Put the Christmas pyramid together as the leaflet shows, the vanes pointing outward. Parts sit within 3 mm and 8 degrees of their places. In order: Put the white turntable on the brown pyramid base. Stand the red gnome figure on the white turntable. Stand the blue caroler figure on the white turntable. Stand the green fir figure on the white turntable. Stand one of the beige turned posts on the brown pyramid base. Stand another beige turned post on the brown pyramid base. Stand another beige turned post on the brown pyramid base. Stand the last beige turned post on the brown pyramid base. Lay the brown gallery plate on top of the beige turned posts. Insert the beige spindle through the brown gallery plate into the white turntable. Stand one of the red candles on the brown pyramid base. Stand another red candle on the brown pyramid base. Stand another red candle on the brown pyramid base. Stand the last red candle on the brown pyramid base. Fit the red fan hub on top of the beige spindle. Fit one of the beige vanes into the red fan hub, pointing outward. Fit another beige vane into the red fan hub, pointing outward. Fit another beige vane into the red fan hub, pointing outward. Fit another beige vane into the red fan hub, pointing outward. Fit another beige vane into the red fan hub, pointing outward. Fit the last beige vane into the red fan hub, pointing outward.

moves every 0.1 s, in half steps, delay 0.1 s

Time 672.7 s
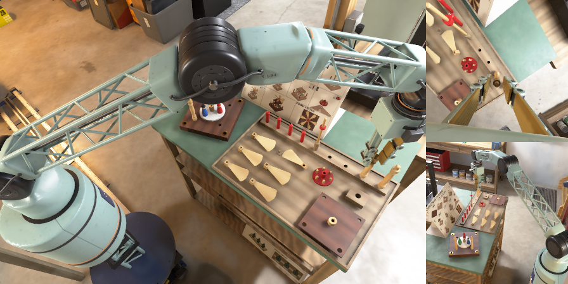C554 R606686360500600500600500506023e491572353

hold
R500498500
R500486500
R500470500
R496440500
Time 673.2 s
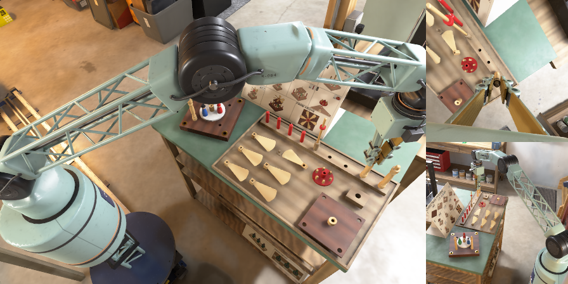C554 R606685360500600500600500506018e491572353

R488416499
R462408500
R440422501
R430450501
R434474501
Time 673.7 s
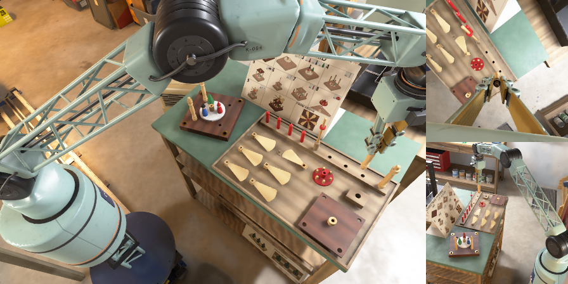C554 R599666360501600500600499506018e483555352

R444494505
R451498512
R443500533
R428502555
R419500572
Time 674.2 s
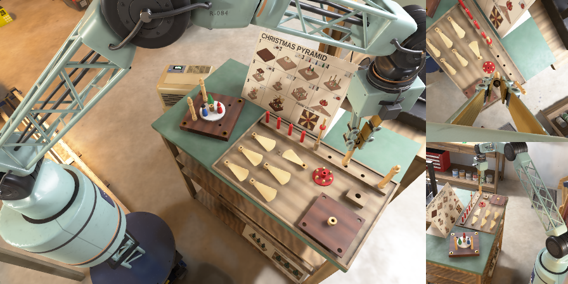C554 R581663365501600500600499506018e469534356

R417500576500500502500
R419502578
R420502580
R422502582
R422502584
